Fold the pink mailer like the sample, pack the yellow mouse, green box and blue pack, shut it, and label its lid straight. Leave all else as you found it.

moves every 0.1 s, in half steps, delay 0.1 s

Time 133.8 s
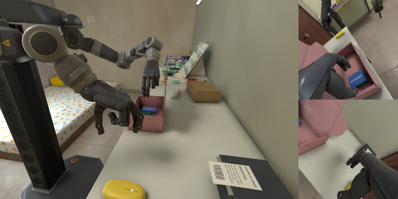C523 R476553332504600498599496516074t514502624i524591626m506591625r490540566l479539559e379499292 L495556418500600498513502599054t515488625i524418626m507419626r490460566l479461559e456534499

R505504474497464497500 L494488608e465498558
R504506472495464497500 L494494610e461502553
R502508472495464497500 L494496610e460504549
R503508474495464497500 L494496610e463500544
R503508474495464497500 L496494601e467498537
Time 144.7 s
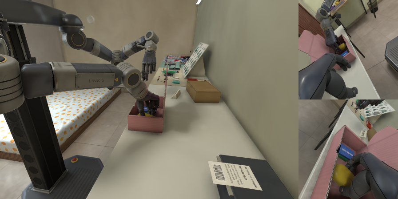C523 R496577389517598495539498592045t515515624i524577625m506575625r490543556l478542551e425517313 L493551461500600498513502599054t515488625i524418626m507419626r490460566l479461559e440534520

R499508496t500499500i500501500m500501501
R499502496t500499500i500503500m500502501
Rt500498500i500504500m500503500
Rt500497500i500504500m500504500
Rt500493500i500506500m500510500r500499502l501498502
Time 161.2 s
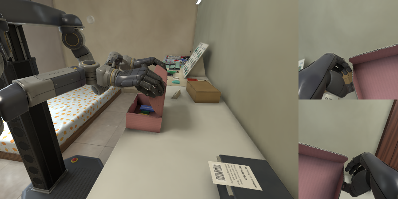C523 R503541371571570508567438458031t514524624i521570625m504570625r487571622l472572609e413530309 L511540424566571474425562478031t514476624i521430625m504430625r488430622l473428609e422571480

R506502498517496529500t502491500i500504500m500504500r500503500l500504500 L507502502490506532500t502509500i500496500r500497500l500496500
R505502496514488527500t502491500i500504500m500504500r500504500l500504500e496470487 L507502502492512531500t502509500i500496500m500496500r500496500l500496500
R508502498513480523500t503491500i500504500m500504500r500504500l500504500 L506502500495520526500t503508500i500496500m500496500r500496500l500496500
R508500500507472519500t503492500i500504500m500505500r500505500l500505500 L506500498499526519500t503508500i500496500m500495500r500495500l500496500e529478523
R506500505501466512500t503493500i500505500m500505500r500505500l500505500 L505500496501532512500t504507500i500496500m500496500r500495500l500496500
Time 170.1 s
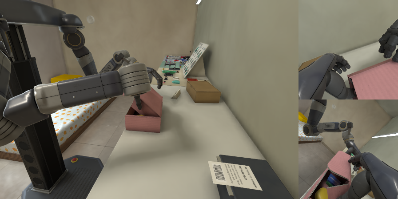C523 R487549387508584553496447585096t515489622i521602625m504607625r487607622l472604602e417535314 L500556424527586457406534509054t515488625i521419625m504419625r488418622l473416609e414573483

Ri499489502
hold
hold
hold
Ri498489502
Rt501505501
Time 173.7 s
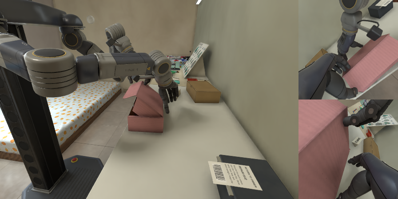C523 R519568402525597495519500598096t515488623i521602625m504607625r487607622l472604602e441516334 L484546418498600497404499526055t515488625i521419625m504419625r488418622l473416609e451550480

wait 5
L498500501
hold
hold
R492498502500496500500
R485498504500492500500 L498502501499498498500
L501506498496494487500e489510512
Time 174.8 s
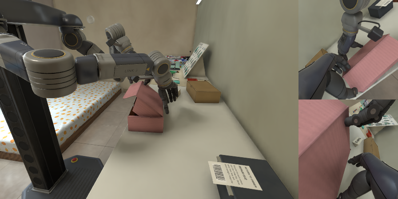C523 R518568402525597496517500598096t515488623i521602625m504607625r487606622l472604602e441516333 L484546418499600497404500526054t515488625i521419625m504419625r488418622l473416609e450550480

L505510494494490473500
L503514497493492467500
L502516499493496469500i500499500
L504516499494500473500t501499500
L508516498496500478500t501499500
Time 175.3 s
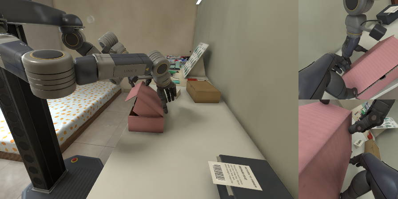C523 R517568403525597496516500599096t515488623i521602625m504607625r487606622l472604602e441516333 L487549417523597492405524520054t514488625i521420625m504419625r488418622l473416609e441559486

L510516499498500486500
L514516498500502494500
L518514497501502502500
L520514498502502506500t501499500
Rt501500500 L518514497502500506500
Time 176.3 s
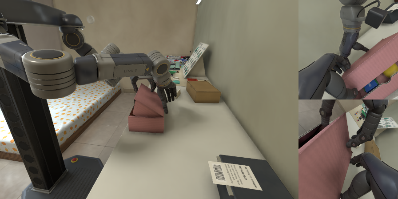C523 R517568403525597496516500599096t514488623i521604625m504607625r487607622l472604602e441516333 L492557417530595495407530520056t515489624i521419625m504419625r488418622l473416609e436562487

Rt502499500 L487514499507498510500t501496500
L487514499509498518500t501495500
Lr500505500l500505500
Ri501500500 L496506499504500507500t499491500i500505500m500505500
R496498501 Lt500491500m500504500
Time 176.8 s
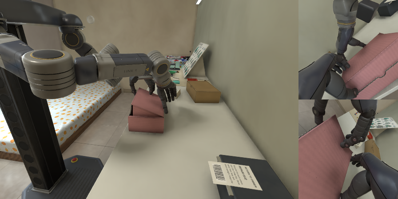C523 R517569403525597496516500599096t515487623i521609623m504607625r487606622l472604602e441516333 L490559417523597500405523520059t516490624i521416625m504415625r488421622l473419609e439560485

Ri500499500
Ri500499501 Lt500492499
L494502502506504513500t500496499i500503500m500502499r500497500l500497500
R498494499502502499500t501504501i500491502m500496500r500496500l500497502 L492500502513508525500t500502500i500498500m500498500r500491500l500493500
R506474492507512504500t500512502i500482502m500488500r500488500l500491505 L493504504515514531500t499507500i500495500m500496500r500488500l500492500
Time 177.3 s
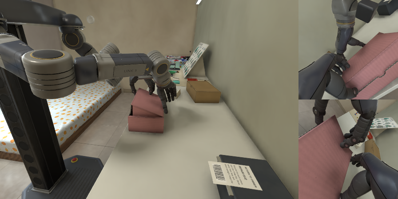C523 R517568403525597496516500599096t515487623i521607624m504607625r487606622l472604602e441516333 L489559417518598503404517523058t516488624i521415625m504415625r488422622l473419609e443557484

R511452480511522509500t500513501m500488500 L491508505515518531500t499508500l500491499
R505448467514528513500t500513500i500488500m500488500r500489500l500491504 L491508507513520532500i501497500m500497500
R494456456516530512500t500511500i500488500m500488500r500489500l501491503e480482460 L494506508513524530500
R487464448516530512500t500512500i500488500m500488500r500489500l501491502 L496508507510528522500
R483466442514528513500t500514500i500488500m500488500r500489500l500487501 L498510507507530517500
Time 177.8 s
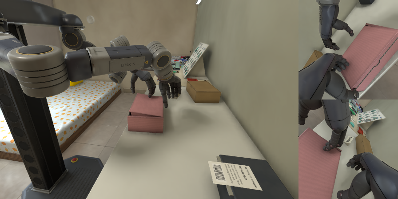C523 R517558395516599503538491592064t515506624i521583625m504588625r487588622l473590609e436512324 L488560419494599514409489540071t515496624i521408625m504411625r488411622l473408608e448552483

R482466443515528515500t500511500i500488500m500488500r500488500l500488500 L498512507505520511500i501503501
R483468447514526513500t500510500i500490500m500488500r500488500l500489500 L497512503
R489482468509516508500t500509500i500495500m500489500r500488500l500491500 L496510501i501504501
R495494489t500508500i500497500m500495500r500494499l500495500 Li501504501
Rt500503500m500497500r500496500l500496500 Li501504501
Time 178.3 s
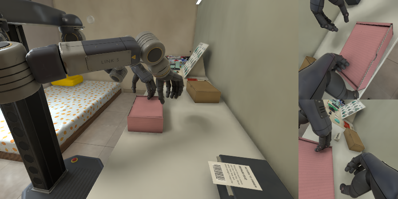C523 R513551383508599512557486581031t515523625i521569625m504569625r487570622l473572609e430512316 L488561420492598517415484550071t515496624i520409625m504411625r488411622l473408608e448552484

Rt500503499i500497499 Li501504500
Rt501513497i500492498m500495499l500499500 Li501504500
Rt500501500i500501500m500499500
R499500496499502498500i500503501 L495506504i501504501
R502500470504514493500e477502478 L495486506i501505501e513484502
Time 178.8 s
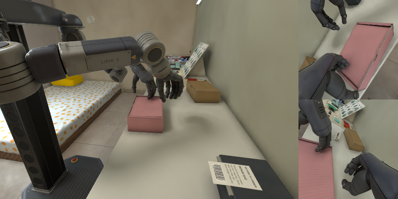C523 R513551383508599512557486581019t516531623i521565625m504566625r487568622l473570609e430512316 L488561420492598517415485550071t515496624i521410625m504411625r488411622l473408608e448552484

R504500441506526486500 L496464509501502504500
R506500426508532483500 L506458515499514502500i500500499
R506502426508532483500 L514472519496526501500i500497499
R506502427506532484500e448510465 L518484518496532501500
R507502429505534482500e449508469 L515492515494536502500i499498500
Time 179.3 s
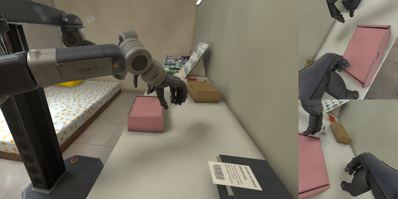C523 R515551366524596513573473563025t515527624i521567626m504567625r487568622l472570609e416515305 L490555423492598517422484561070t515496624i522412625m504411625r488411622l473408608e451548487

R507502429507534481500e453510474 L513494511494536502500
R506502427508532483500e458508479 L513496509494536502500
R508502427506532484500 L514494506494536500500
R508502427506532484500 L514496506494534500500
R507502429508532483500 L513496509494534502500
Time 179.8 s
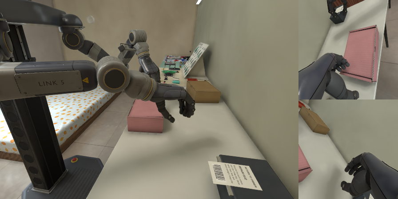C523 R519552346543590508583457537025t515527624i521567626m504567625r487568622l472570609e403517299 L495553425496599513448487584070t515496624i521411625m504411625r488411622l473408608e451547491

R507502429508534483500 L513496509494536502500
R507502431505534482500 L513496509494536500500
R509502431505532482500 L513496509494536502500
R509502429506532484500 L513496509494534502500
R509502429506534484500 L512496507494532502500
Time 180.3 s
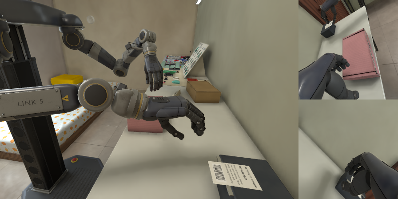C523 R522552326558582499581442508025t515527624i521567626m504567625r487568622l472570609e395536303 L499552427498600509479491597070t515496624i521411625m504411625r488411622l473408608e453543491

R509502429505534482500 L507496504496520501500
R506504434506532484500 L501498502498508499500
R502502458504520491500
hold
hold
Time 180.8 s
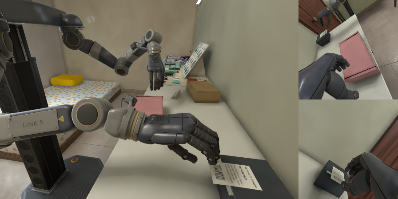C523 R524553310566575488573433485025t515527624i521567626m504567625r487568622l472570609e395551313 L500552427500600506491494599070t515496624i521411625m504411625r488411622l473408608e454542491

hold
hold
R498516501498500484500
R499534502495500468500
R497544505493500462500
R499542504492500465500
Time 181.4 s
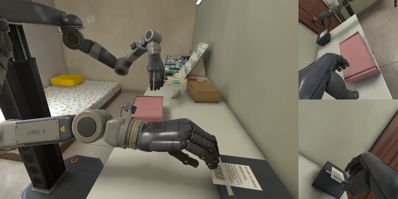C523 R524557310576564486562423487026t515527624i521568626m504567625r487568622l472570609e392562325 L500552427499600506491494599070t515496624i521411625m504411625r488411622l473408608e454542491

R506538500494500471500
R516528498496500478500t500504500i500495500m500496500r500495500l500496500
R524512497t500505500i500494500m500495500r500494500l500495500
R528502496499500496500i500494500m500495500r500494499l500495500
R518496497t500504500i500494500m500495500r500494499l500495500
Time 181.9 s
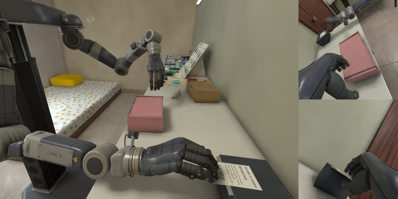C523 R529564310587547484546412491018t515530624i521563626m504563625r487563622l472566609e398566335 L500552427499600506491494599070t515496624i521411625m504411625r488411622l473408608e454542491

Rt500504500i500494500m500495500r500494500l500495500
Rt500504500i500494500m500495500l500494500
Rt499504500i500494500m500495500r500495500l500494500
Rt499504500i500494500m500495500r500494500l500494500
Rt500504500i500498499m500495500l500494500
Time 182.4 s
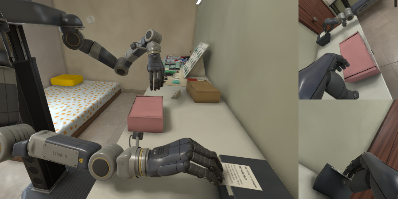C523 R531564309587547484546412491006t515535624i521556626m504557625r487556622l472559609e399566335 L500552427500600506491494599070t515496624i521411625m504411625r488411622l473408608e454542491

Rt500505500i500499499m500495500
Rt500501499i500497498m500499499r501497500l501496500
Rt501511496i499491497m500497498r501495500l501496500
R500500500t503522491i499486495m500494496
R498492501t504529487i498483493m500492496r501495498
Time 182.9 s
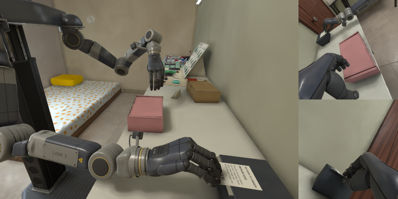C523 R531563309587546483546411491000t515538624i521551626m504553625r488550623l473550610e399566335 L500552427499600506491494599070t515496624i521411625m504411625r488411622l473408608e454542491

R496482501r501494497
R494468502t503528487i496483492
R488454503i493484493
R485446504m501493497r500498499
R488448503t502518493i496488495
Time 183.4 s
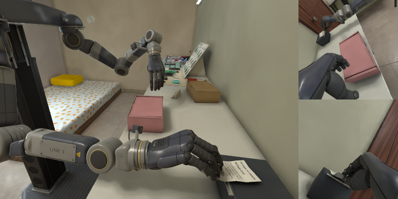C523 R529556309587547483546412491000t515542623i523549625m503553625r488544620l473549610e397565332 L500552427499600506491494599070t515496624i521411625m504411625r488411622l473408608e454543491

R494468502t503517493
R496488501i497489495
hold
hold
R478496540500498500500
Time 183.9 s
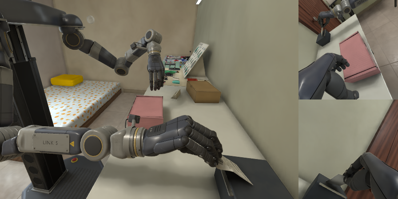C523 R528550310587547483546412491000t514541624i520549625m503553626r488545620l473549610e396564330 L500552427499600506491494599070t515496624i521411625m504411625r488411622l473408608e454542491

R460494578
R452494595500498500500
R452494595500496500500t504519492i500487495
R452496593500496500500t504520492
R452496593500496500500t504522490i500485493m502491495r500499500
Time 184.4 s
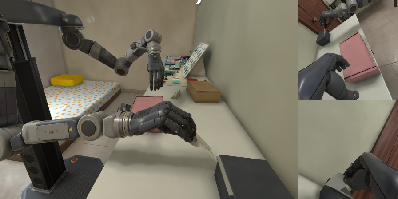C523 R518549331587547486546412492000t514541624i520550626m503552626r488545620l473549610e387574347 L500552427499600506491494599070t515496624i521411625m504411625r488411622l473408608e454542491

R452494593500496500500t504524489i499484493
R454494594499496498500t505525488i500483493m501490495
R454496592500496500500m500491495
R452496593500496500500
R451496591
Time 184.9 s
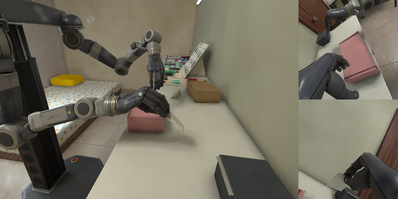C523 R506548356587547488547412494000t513541623i520550625m504552625r488544620l473549610e375577364 L500552428499600506491494599070t515496624i521411625m504411625r488411622l473408608e454542491

R454496592500496500500
R453494590
R452494593500496500500
R452494593
R455498590499496498500
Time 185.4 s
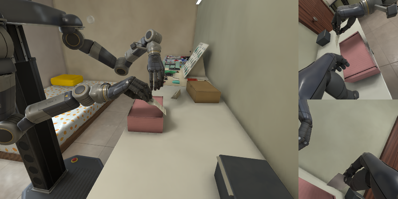C523 R493547382588547491547412495000t513541623i520550625m505552625r488544620l473549610e366577367 L500552427499600506491494599070t515496624i521411625m504411625r488411622l473408608e454542491

R465504573
R478514552500498500500
R487528535
R495536524t505519492i500488495m500492496
R498528513t502507498i500496499m500497499
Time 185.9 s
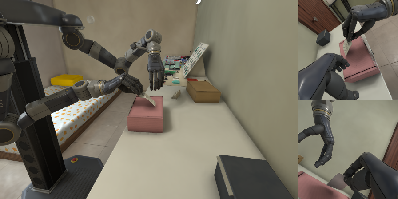C523 R487551398588547492547412496000t513541623i520550625m505552625r488544620l473549610e364576365 L500552427499600506491494599070t515496624i521411625m504411625r488411622l473408608e454542491

R499512502t500499500i499501500m500501500r500501500l500501500
R499506498t499498500i499503501m500502500r500502500l500503500
R499504498t500497500i500503500m500504500r500504500l500504500
Rt500496500i499506501m500505500r500505500l500505500
Rt501492500i499509500m500506500r500511501l500510500
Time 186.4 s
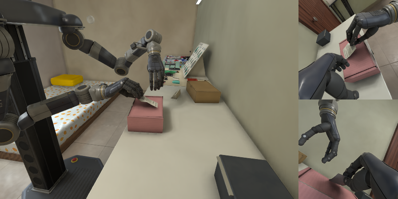C523 R487554399588547493547412496000t513538624i520552626m504555626r488547620l473552609e364576365 L500552428499600506491494599070t515496624i521411625m504411625r488411622l473408608e454542491

Rt502491501i500510501r500509500l500507500
Rt502492501i501506499r500508501l500506500
Rt502494501r499507501l500504500
hold
Rr500503500
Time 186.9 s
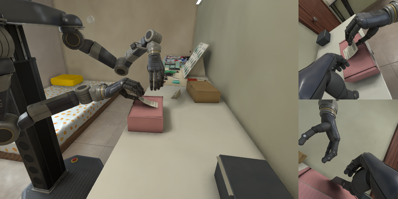C523 R487554399588547493547412496018t516528625i520560626m504560626r488560622l473562609e364576365 L500552428499600506491494599070t515496624i521411625m504411625r488411622l473408608e454542491

Rt500500499
R498500501t500501500 L500500492500502500500
R498504499504500499500t500502500 L504504457500510500500
R497506497508502500500t499502500 L508510421502520499500e529474454
R498508492510502499500t499503500 L509522410502522499500e528474446
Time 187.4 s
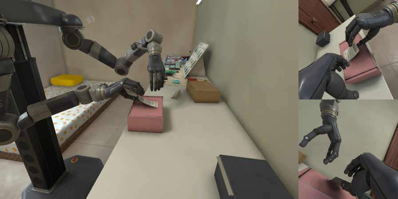C523 R487555399588547493546412494017t516528625i521561626m504561626r488561621l473563609e364576366 L501553421500600506496494600070t515496624i521411625m504411625r488411622l473408608e457540486

R498508492510502499500 L510530420500520500500
R496508495510502499500 L505520453
R497508497510500499500t500501500 L500504485499504498500
R498510501
R498514501
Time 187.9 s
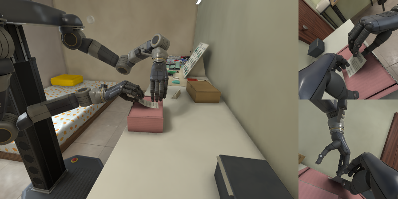C523 R487558397588547497546412485015t515531625i521561626m504561626r488561621l473563609e362576366 L503558408500600507508493599070t515496624i521411625m504410625r488411622l473408608e460537478

L498500501
Rt500501500
R498500499t500501499
hold
hold
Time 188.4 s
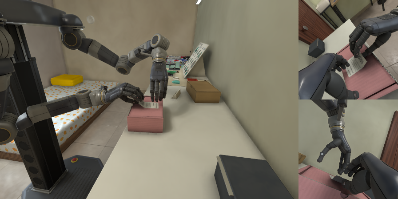C523 R487559397588547497546412485014t515532624i521561626m504561626r488561621l473563609e362576366 L503558408501600507508493599070t515496624i521411625m504410625r488411622l473408608e459538478

Rt499499500
hold
L498498499
hold
hold
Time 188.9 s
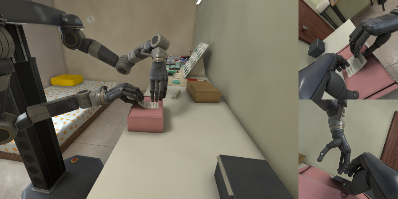C523 R487559397588547497546412485014t515531624i521561626m504561626r488561621l473563609e362576366 L503558408501600507508493599070t515496624i521411625m504410625r488411622l473408608e459537478

hold
R498498501500504500500t499499501
R499500502500508500500
R499500504500508500500
R497498505500506500500
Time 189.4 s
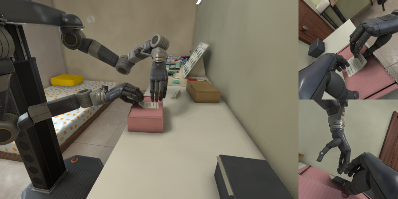C523 R487559398588547493545412483015t514530625i521561626m504561626r488561621l473563609e364576365 L503558408501600507508493599070t515496624i521411625m504410625r488411622l473408608e459537478

R497498503500504500500 L498498501
hold
hold
hold
Rt501501500
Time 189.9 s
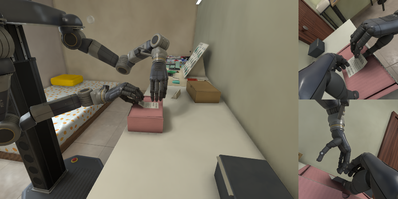C523 R486559398588547491545412483015t514530625i521561626m504561626r488561621l473563609e365576365 L503557408501600507508493599070t515496624i521411625m504410625r488411622l473408608e460537478

hold
R501498502t502501500
Rt502500499
hold
hold
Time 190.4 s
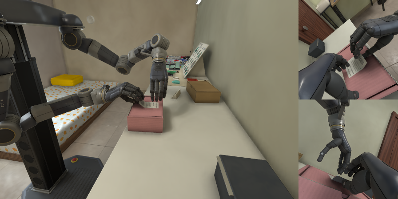C523 R487559398588547491545412483014t515531624i521561626m504561626r488561621l473563609e365577365 L503557408501600507508493599070t515496624i521411625m504410625r488411622l473408608e460537478

hold
hold
L498514501
L497528503
L497530503
